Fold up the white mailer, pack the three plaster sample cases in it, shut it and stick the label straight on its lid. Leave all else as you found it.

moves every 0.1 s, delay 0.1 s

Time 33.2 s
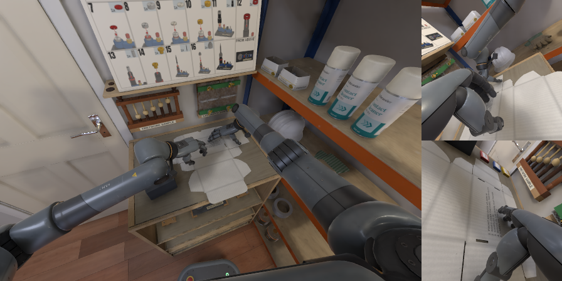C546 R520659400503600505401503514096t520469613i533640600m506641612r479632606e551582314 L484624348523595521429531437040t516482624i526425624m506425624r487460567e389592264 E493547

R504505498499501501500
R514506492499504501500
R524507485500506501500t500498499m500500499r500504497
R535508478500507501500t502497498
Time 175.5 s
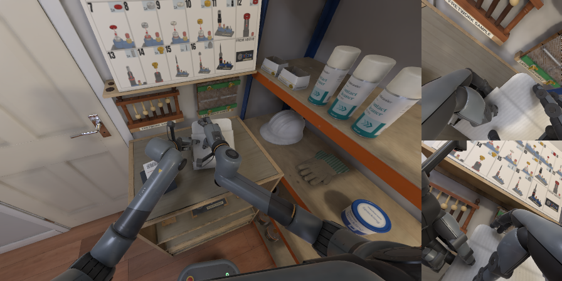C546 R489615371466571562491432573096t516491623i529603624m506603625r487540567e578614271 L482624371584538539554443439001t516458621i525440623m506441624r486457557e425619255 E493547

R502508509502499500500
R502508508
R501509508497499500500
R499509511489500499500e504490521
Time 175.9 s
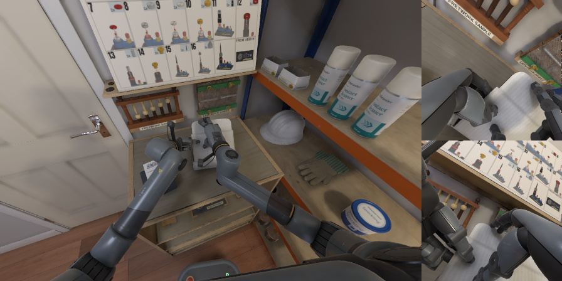C546 R489618374466569564490430571096t516491623i529603624m506603625r487540567e577615270 L482625371584538539554443439001t516458621i525440623m506441624r486457557e425619255 E493547

R499510512482500498500
R499512511480500497500 L500498500500500500500
R499514508481500497500 Lt499487494m500515491
R499515504482500497500t500502501 L500495500
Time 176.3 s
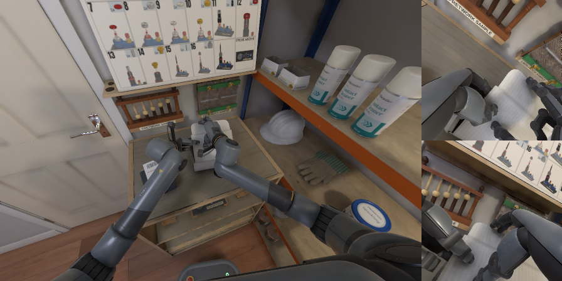C546 R489621378467582547488447584096t517489622i529603624m506604624r487540567e579609281 L482626371584538539555442439000t517456621i525437624m506441623r486457557e425619255 E493547

R500516500484500497500 L500494500500500500500
R500516497487501498500t501502501 L500494501
R501516494489501498500m500497501 L500493502501500500500
R501517491492500499500t501499499m500495501 L500494502500500500500
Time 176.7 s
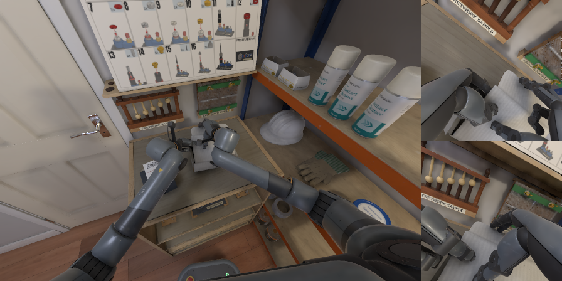C546 R489625378470591528487467594095t517493624i529603624m506607624r487540567e578605288 L481626371584539539555441441000t517456621i525437624m506442623r486457557e425619255 E493547

R501515490495500499500t500498499m500493501 L500496502499500500500
R501513489t499498499m500491501 L501497502499501500500
R501511489494500499500t498498499m500490502 L500498503499500500500
R501508490488500498500m500489502e501494507 L500498503498500500500
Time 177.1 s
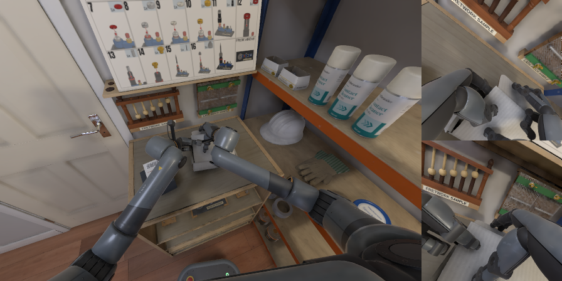C546 R489628375471593521487474596096t518492623i529604624m506609624r487541567e579605288 L482626371584539537554439442001t517457621i525438623m506442623r486457557e425618256 E493547

R500503492483500498500i500497501m500488502e498489515 L499499503498500500500
R498499492479500498500m500487501e494487519 L499501503498500500500i499515494m500512493
R498496493477499497500m500486501r500500499 L499501503
R498495493477499497500t500500501i500496501m500486501 L499501503499500501500
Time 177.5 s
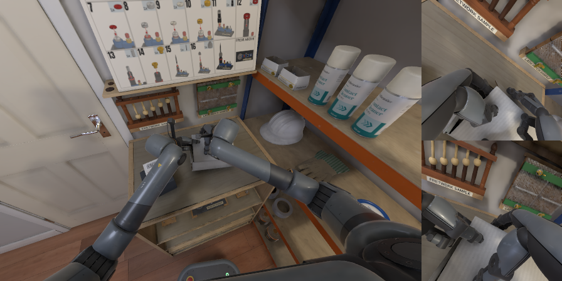C546 R490628372474597501487496599096t517491622i529604624m506607624r487540567e578601293 L482626372584540536554437444001t517458621i525439623m506443622r486457557e425618258 E493547

R498496494482499498500 L499502502498500501500
R498498495 L500502502
R498499496497499500500m500490501
Ri500498500m500491501r500500501
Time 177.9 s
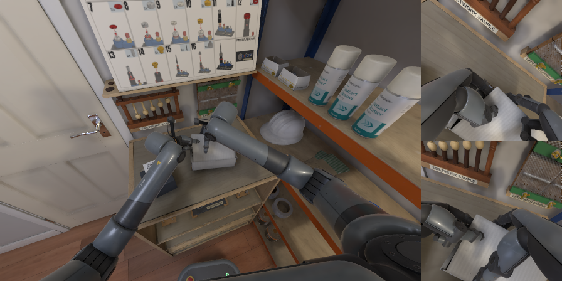C546 R490626370477595478488519597095t517490623i529601625m506601624r487540566e574596299 L481626372584541535554436445001t516458621i525440623m506442623r486457557e425617259 E493547

Ri500497501m500492501
Ri499495501m500493501
R497502500497500500500i499494502 L501503502498500500500
R496503504492501500500m500494501 L501506504493500499500
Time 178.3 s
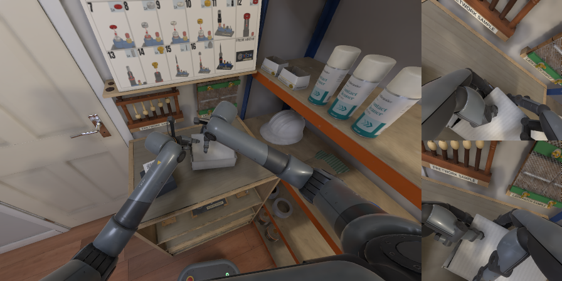C546 R490626370477595478488520597093t517491623i528600625m506601625r487540566e574596300 L481626372584541535554436445001t516458621i525440623m506442623r486457557e425617259 E493547

R496503506489501500500m500495501 L500507506491499499500
R496504506489500499500m500496501 L500508507491500500500
R497505505490499499500 L500508506491500500500
R497505503492499500500m500496500r500501501 L500508504492500500500
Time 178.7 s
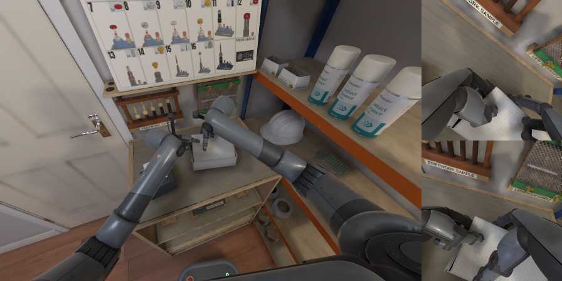C546 R490627372478592467491532594092t517491623i528598626m506600625r487540566e569594304 L481628374585543531552429452001t516458621i525440623m506442623r486457557e426615264 E493547

R497504501493499500500m500497500 L500507503492500500500
R498503500r500501502 L501507503491500500500
R498504500497499501500m500497500 L501508504492500500500t501485494m500514492e500493512
R497504500m500498500 L500508503493500500500
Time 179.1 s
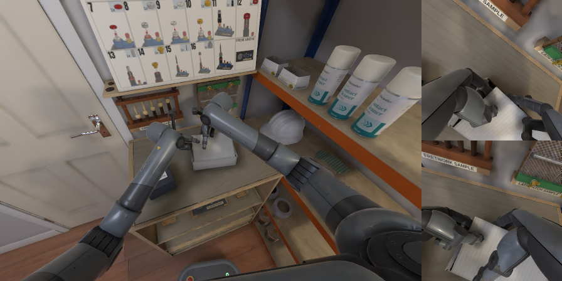C546 R490629374479588459492541591093t517491623i528598626m506601625r487540566e565592306 L481630376586545525551423461001t516458621i525441623m506441623r486457557e428613269 E493547

R497502500 L500507503494500500500
Rr500501501 L500506502495500500500
R497497502501498501500m500498500 L500506501496500501500
R496492508503498501500
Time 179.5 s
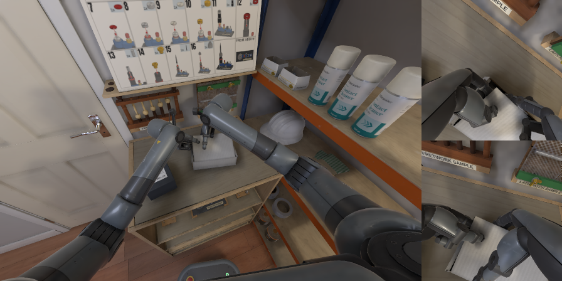C546 R490630374478588457492542590094t517491623i528599626m506602625r487540567e564592307 L481632377586546521550420467001t516459621i525441623m506441623r486457557e428611273 E493547

R499484507507499500500r500500499
R503476498510499498500
R510477488511497494500i500498500m500501500
R517485480509495488500i500505499m500502500
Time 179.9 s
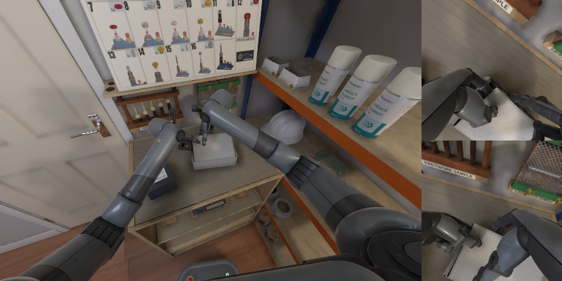C546 R490624376480592465491533594091t517491623i528595626m506600625r487541567e566590307 L481632377586546521551420469001t516459621i525441623m506441623r486457557e428611273 E493547

R519495479507496487500i501508498m500503500 L500503499
R517503484505497490500
R514510490504498494500m500501500
R512514495503499498500
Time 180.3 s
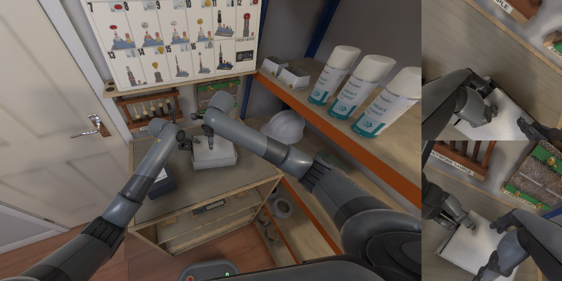C546 R497621369497597476490523597095t517491623i528600625m506603625r487541567e574591304 L481632377586546521551420469001t516459621i525441623m506441623r486457557e428611273 E493547

R508513497502500500500
hold
R500501501
hold
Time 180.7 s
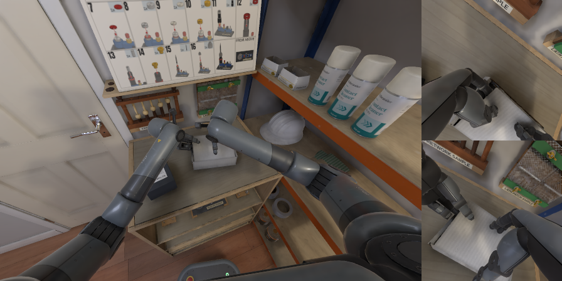C546 R501625367498598480490520597094t517491623i528600625m506603625r487541567e577593301 L481632377586546521551420469001t516459621i525441623m506441623r486457557e428611273 E493547

hold
hold
Lt502484494i499511495
R501500501
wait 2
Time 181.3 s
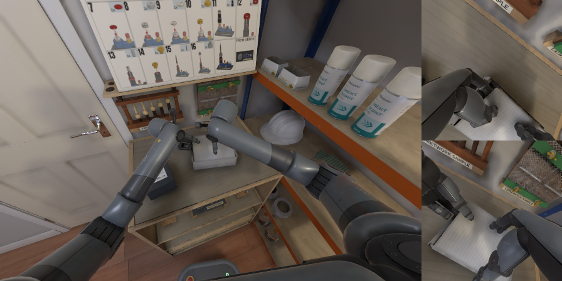C546 R501625368498598480490520597094t517491623i528600625m506603625r487541567e577593301 L481632377586546521551420469001t516459621i525441623m506441623r486457557e428611273 E493547

hold
R501503504500498500500t500508501i500497499m500495500 L500502500t501492497i500506497m500507496
R501504508500496500500t500514501i499492499m500489500 L500501500t500501500i500501500m500501500
R501504508499498500500t500513500i499491499m500488500 L499500499i500499500m500499500
R500503505498499500500t500510499i499491499m500488500 L497500499t500502500i500499500m500499500
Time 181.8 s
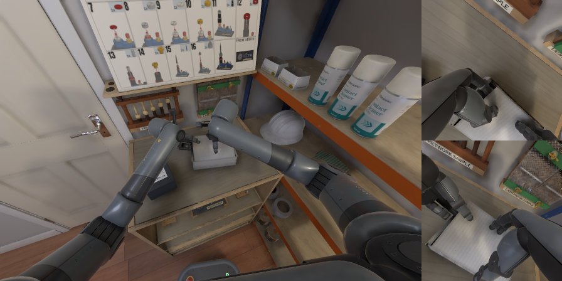C546 R501626369499598480487520597082t517498624i528595625m506597625r487541567e577592302 L481632377586547521551420469002t517459621i525440623m506440624r486457557e428611274 E493547

R500502504498500499500t500510500i499489500m500488500e498495505 L494500499t500502500i500499500m500499499
R499502503498500499500t500513500i499487500m500488500 L491500498t500503500i500498500m500498499
R499501504498500500500t500506500i499489500m500489500 L487499498t500513501i501490500m500491499r500502504
R499501504498500500500t500503500i500495500m500495500 L483498497t500520501i502483501m500485500r500503506
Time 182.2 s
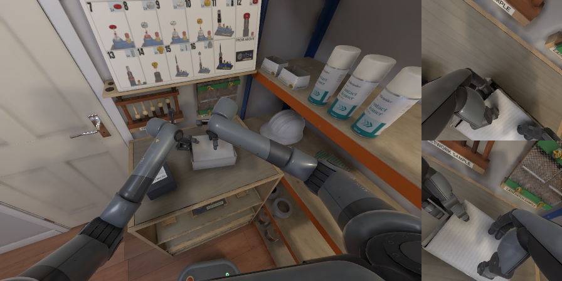C546 R501627371500597477486523596053t517512624i527581625m506582625r487541567e576590303 L479632376586547520551420469010t516463622i525437623m506437624r486457557e427611273 E493547

R500502505498500500500t500502500i500497500m500497500 L478495497t500518502i502484501r500502507
R499504505498500500500t500503500 L475492497t500509501i501493501m500493501r500501506
R499508506498500500500t500499500i500499500 L479484497i500501501m500500501
R499510507498500500500t500504500i500497500m500499500r500500499 L481477497500501500500i500505500
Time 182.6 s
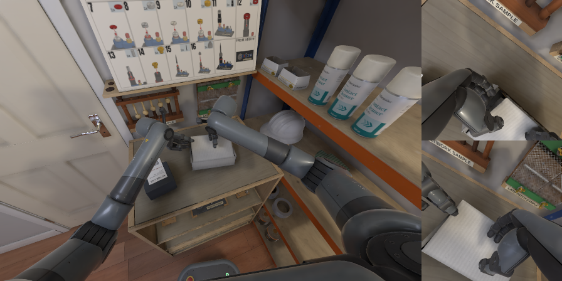C546 R501628373500597474486526596042t517516624i526575625m506574624r487541567e574590305 L470630375586547521551420469044t516482623i527420625m506423624r487460564e423611271 E493547

R499512507498500500500t500502500i500501500m500501500r500499500 L475475495498505500500r500500501
R499513507i500501500 L464479492496511499500r500500501
R499513506498500499500i500503501m500503501 L457491488494516499500
R498512506 L453503486492519499500
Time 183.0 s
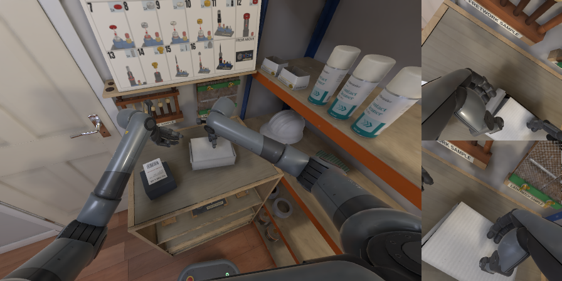C546 R500633376500596472486528595039t517518624i526573624m506574624r487540567e571590306 L458620372587547513549419467040t516482623i526425625m506425625r487460566e416608272 E493547

R498510506498500500500i500503501 L453510486492520499500
R500508505i500503500m500502500 L455514485493519499500
R500505503498501500500 L456518485493518499500
R500500501i500503500 L458520486493517500500
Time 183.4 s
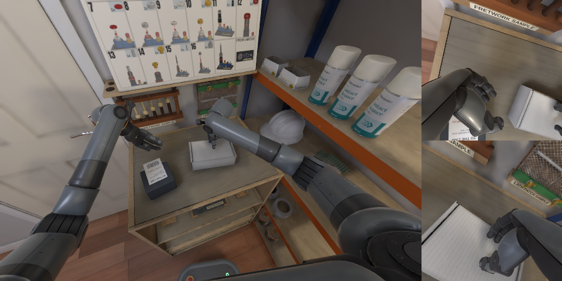C546 R500637378501595469486531594040t517518624i526574625m506575625r487540567e569590306 L438623365587546482537414464040t516482623i526425625m506425625r487460567e407601275 E493547

R500486501499500500500m500501500 L464519488495514500500
R502473497500499500500i500500499m500499500 L473516490496511500500
R512472482503499500500i500499500 L485509494498506500500
R524480466506498501500
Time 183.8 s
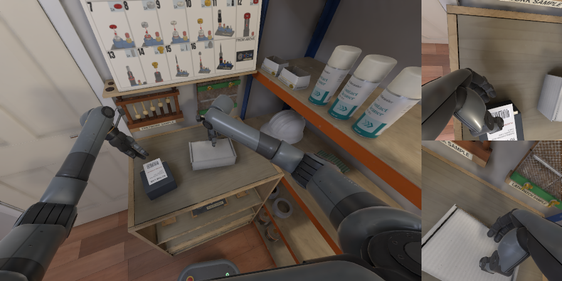C546 R501631378501595467487532594042t517519624i526577625m506576625r487540567e569588307 L422632358581542459528411465040t516482623i526425625m506425625r487460567e403594278 E493547

R534490455508498501500i500499500e552509466
R537497456510497502500
R527500488513496502500
R513501523515496503500
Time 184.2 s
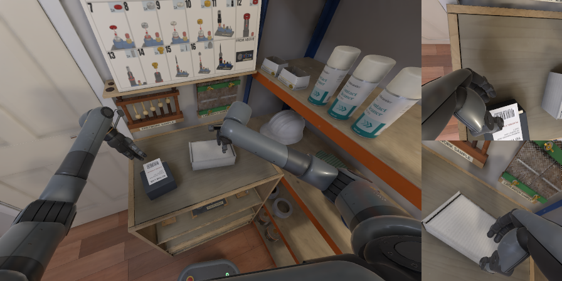C546 R513626362499598480483520597040t517518624i526575625m506575625r487540567e589592294 L420632358581542458528411464040t516482623i526425625m506425625r487460567e402594279 E493547

R502501539512497502500
R496501536507498501500
R496500521
hold
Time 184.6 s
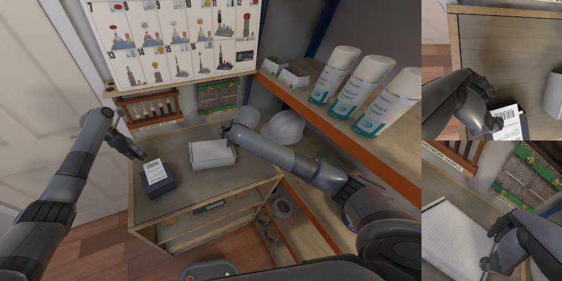C546 R516626375497600497478503597040t517518624i526575624m506575625r487540567e591592293 L420633358581542458528411465040t516482623i526425625m506425625r487460567e403594278 E493547

hold
hold
L500500500
hold
